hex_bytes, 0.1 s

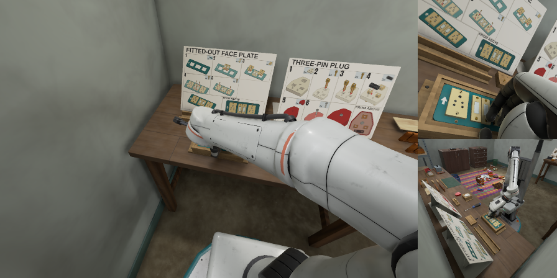R 50 567 441, 0 100 1, 57 -1 82, 3, tips 24 49 155, 26 84 155, 9 62 105, -14 57 93, -30 55 84. Base. Camera 606, 0 75 66, 100 0 0

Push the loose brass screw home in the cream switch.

8027FF7E9800800800F9F800800800800800800800800800800800800800800800800800800
